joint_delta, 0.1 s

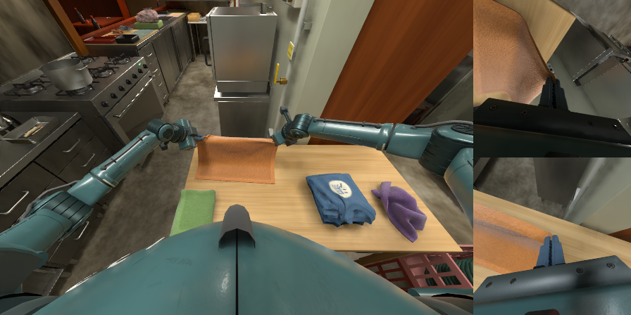R joints 78 37 -101 84 50 -45 -146, 630 -179 958, 60 11 -79, 46 -86 23, 2. L joints 42 33 -44 83 50 -51 -49, 629 161 963, 61 -39 -69, 79 29 53, 3. Torso joints 502. Base. Head 0 49. Camera 107 0 1427, 66 0 -75, 0 -100 0

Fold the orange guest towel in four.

R481476500452471529504498 L506475493452477530489498 E500500
